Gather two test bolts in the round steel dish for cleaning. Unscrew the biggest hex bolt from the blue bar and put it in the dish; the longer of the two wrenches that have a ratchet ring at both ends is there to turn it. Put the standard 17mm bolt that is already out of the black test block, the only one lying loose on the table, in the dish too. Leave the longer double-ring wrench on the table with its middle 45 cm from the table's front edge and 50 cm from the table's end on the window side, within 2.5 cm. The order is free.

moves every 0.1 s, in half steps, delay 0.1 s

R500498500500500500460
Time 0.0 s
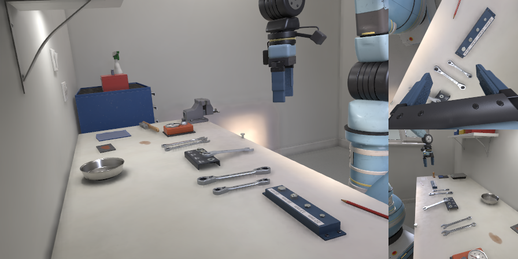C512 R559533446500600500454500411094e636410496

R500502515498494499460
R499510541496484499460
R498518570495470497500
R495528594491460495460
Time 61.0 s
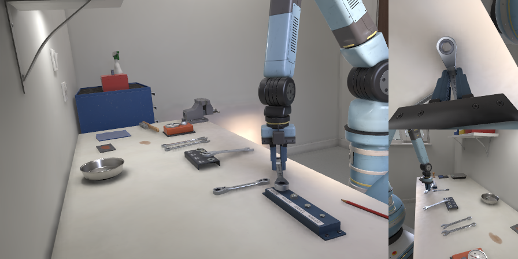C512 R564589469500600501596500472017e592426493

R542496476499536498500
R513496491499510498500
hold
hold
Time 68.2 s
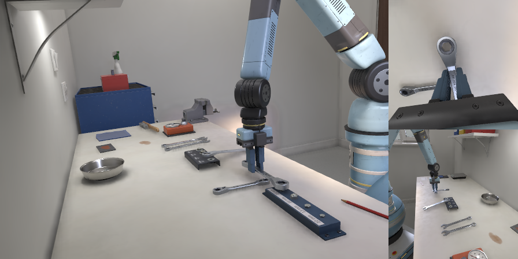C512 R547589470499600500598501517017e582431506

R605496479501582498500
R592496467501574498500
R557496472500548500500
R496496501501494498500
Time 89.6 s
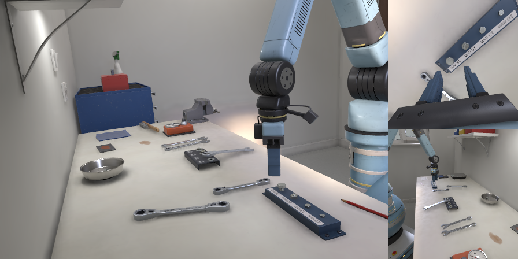C512 R550577434500600500468500405047e599426473

R508498502501510498500
hold
hold
R501522498500496500481
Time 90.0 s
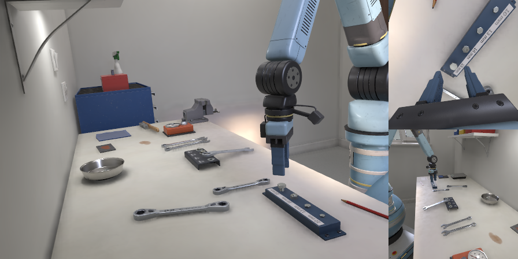C512 R553577435500600500455500411047e602425472

R501546496
R501550498500496500500
R502536499
R500520500
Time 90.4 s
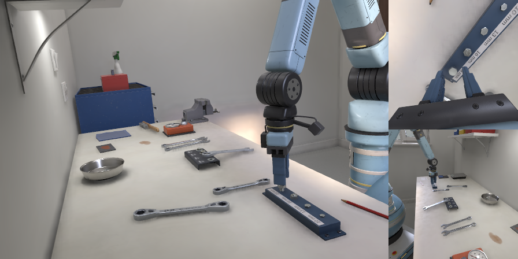C512 R553585434501600500457500410034e597429468

hold
hold
hold
hold
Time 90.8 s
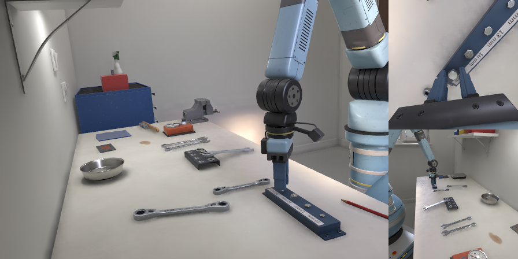C512 R553588434500600500458500409028e595431467

hold
R502498501500500500472
hold
hold
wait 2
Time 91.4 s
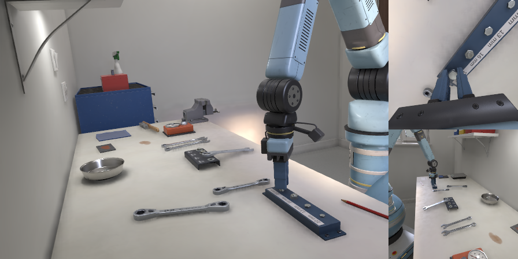C512 R553588434500600500458500409019e595431467

hold
R501496498500486500500
R501496498500462500500
R501496498500434500500
R501496498500412500500
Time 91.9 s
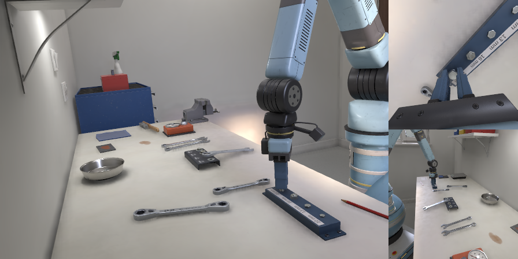C512 R553588434500600500470500405019e594431468

R501496498500400500500
R501496498500396500500
R501496498500394500500
R501496498500394500500
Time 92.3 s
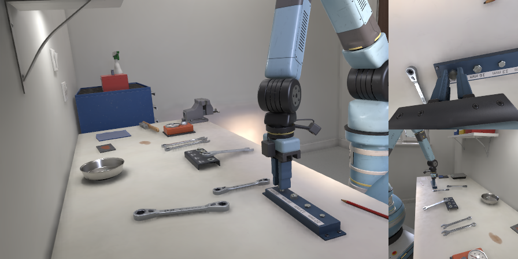C512 R553588434500600501538500407019e589432475

R501496498498396499500e467510547
R501496498498396499500e464512548
R501496498500394500500e467514545
R501496498500396500500
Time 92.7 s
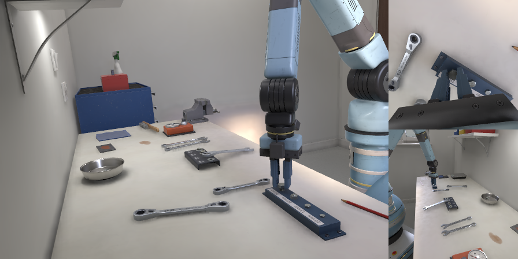C512 R553587434500600500592500461019e582433484

R501498498498396499500
R501498498498396499500
R501498498500396500500
R501498498500396500500
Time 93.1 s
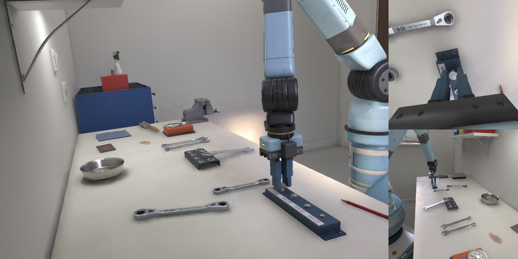C512 R553587434500600500593500536019e576437493

R501498498498396499500
R501498498498396499500
R501498498500396500500
R501498498500394500500
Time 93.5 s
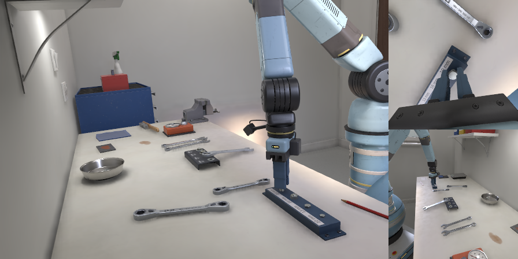C512 R553587434500600500542500591019e569442503

R501498498498394499500
R501498498498396499500
R500498500500406500500
R500498500500422500500
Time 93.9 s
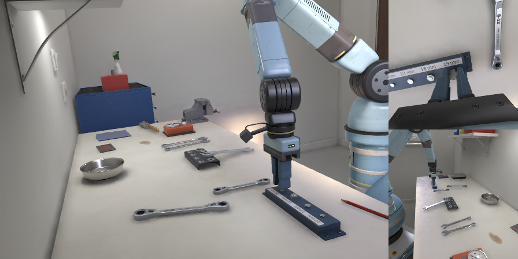C512 R553587434500600500466500594019e561449512

R501496498500446500500
R501492498500476500500
R500492500
hold
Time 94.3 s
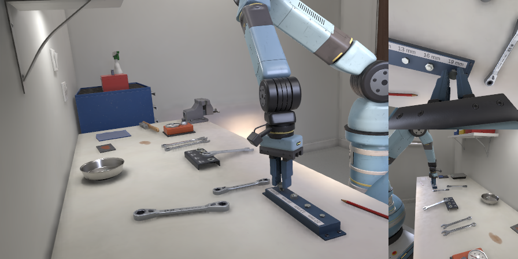C512 R553587434500600500431500572019e558453517

hold
R502498499500500500500
hold
hold
R502470501e510490515
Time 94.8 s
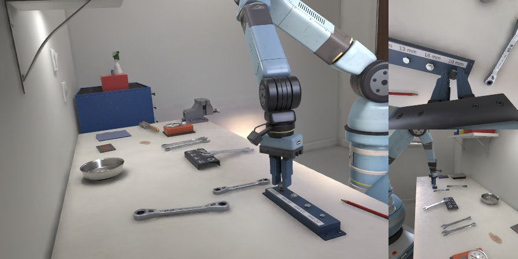C512 R553586434500600500431500572019e558453517

R497444503
R480430513500508500500
R456436525500514500500
R428456543500522500500
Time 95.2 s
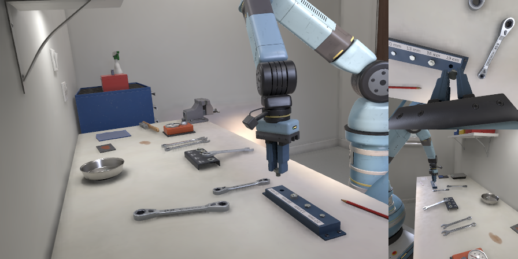C512 R550575436500600500434500575019e563449522

R407480554500528500500
R399494560500532500500
R397498559500534500500
R397498559501534502500
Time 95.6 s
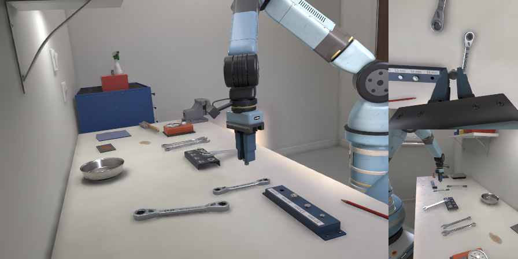C512 R531572447500600499451501587019e565449531

R397498561501532502500
R397498559499532502500e484528529
R397498561500532500500e481532526
R397498559502532501500e480530520
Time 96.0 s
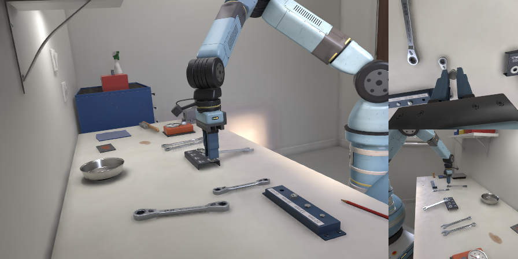C512 R508572460500600499474501596019e563454538

R397496559501532502500
R397498559499532502500
R397496559499532502500
R397498559499532502500
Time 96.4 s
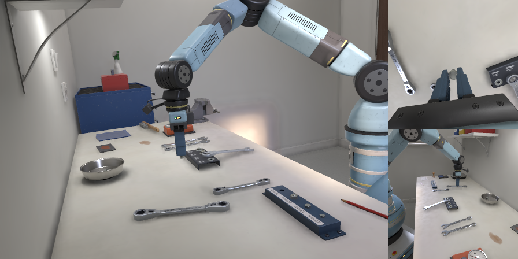C512 R486572473500600499497501600019e558461541

R397496559501534502500
R397498559501534502500
R397496559499532502500
R397498561499532502500e462560494
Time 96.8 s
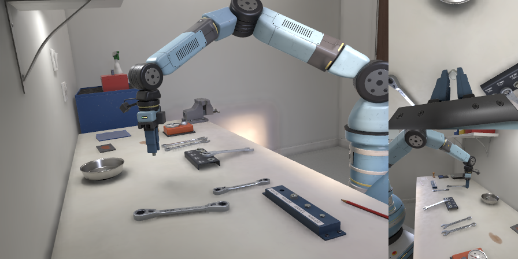C512 R463572486499600500522500598019e552469541

R397498559499532502500
R397498559501532502500
R400498558501530502500
R405506551500524500500
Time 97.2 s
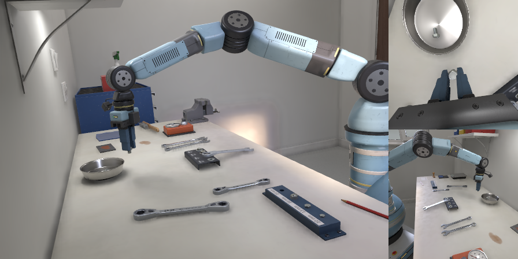C512 R441572499499600500544501590019e544483538

R412512549500518500500
R429518539501510502500
R451518528
R476510514
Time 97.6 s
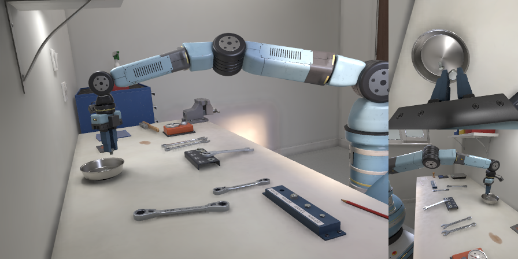C512 R424575509498600500554501584019e535502528

hold
R500494500500500500500
hold
hold
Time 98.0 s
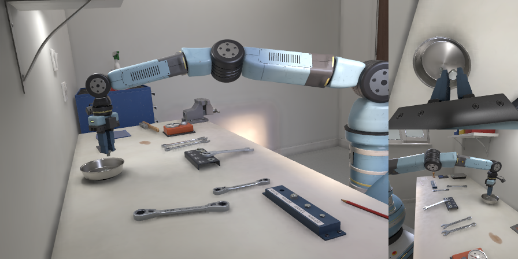C512 R422576510498600500554501584019e533507525

hold
hold
R502496499
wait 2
R502496499
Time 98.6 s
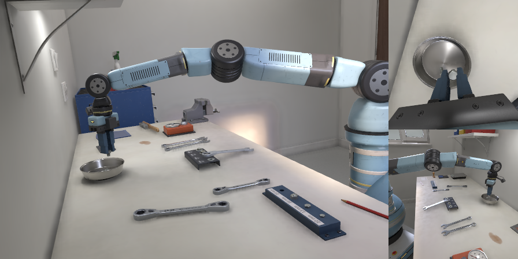C512 R422576510498600500554501584019e533507525

hold
hold
R500514500
R500532500
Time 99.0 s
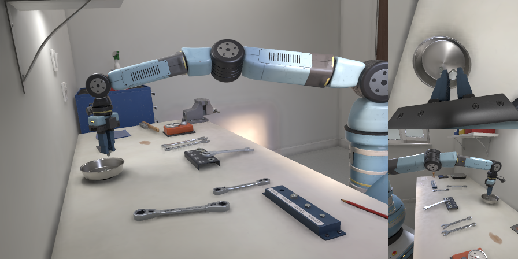C512 R422577510498600500554501584019e533507525

R500546500
R500544500
R500534500
R502522501
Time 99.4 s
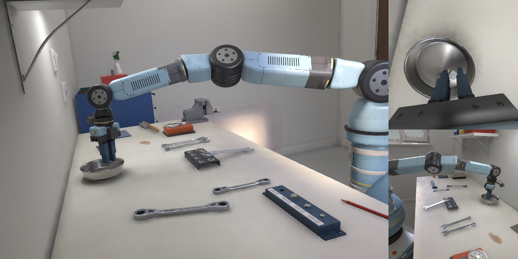C512 R422586510498600500554501584019e532511525

R502508501
R500500500
hold
hold
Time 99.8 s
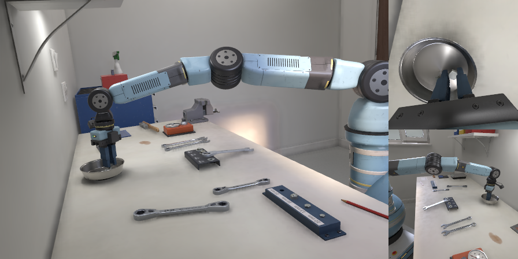C512 R422589510498600500554501584019e532513526

R502496499500500500517
hold
hold
hold
hold
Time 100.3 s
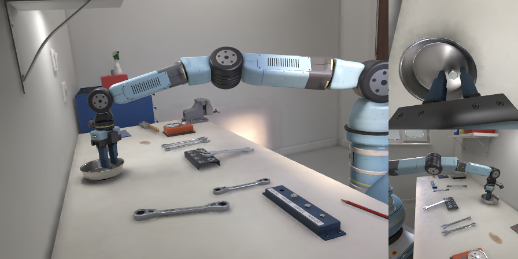C512 R422589510498600500554501584035e532513526

hold
R502492501
R506470500
R515444500
R523422500e517438527
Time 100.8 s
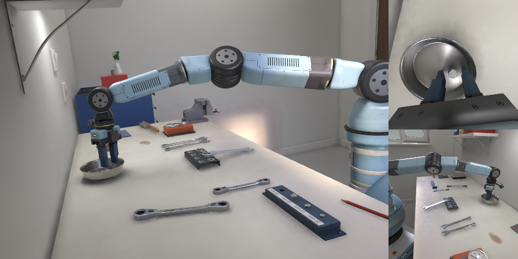C512 R422587510498600500554501584036e532511526

R531412500e524428533
R548414498e536410543
R567422497e546398552
R585434498501500498500
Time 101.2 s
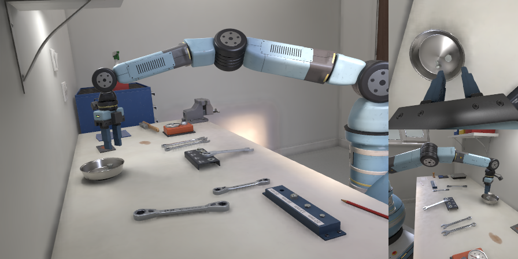C512 R429570510498600500554501584036e538495533

R598446499
R604452499
R602454498499500498500
R583462498
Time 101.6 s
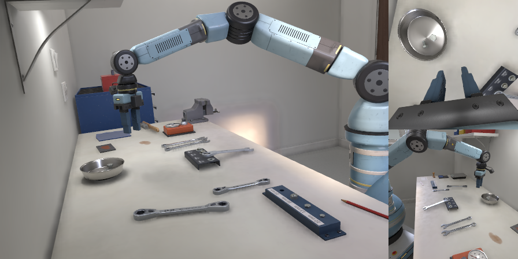C512 R449559510499600500554500584036e551472545

R563472498
R534484497
R513492499
hold
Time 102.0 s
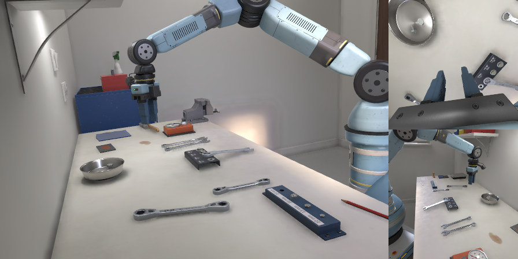C512 R462553509499600500554501584036e561461549

hold
hold
hold
hold
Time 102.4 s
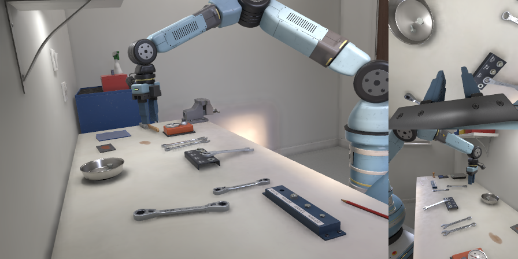C512 R462553509500600500554500584036e561461549

hold
hold
hold
hold
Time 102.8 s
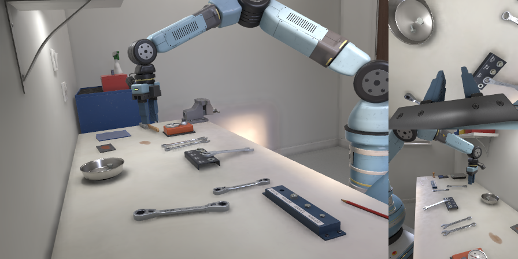C512 R462553509500600500554500584036e561461549

hold
hold
hold
hold
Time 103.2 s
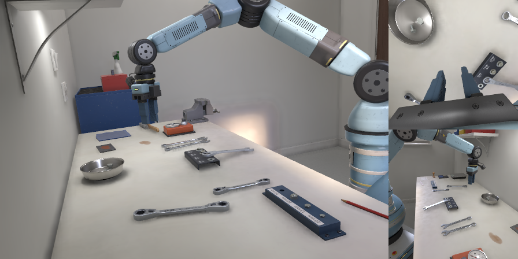C512 R462553509500600500554500584036e561461549

done
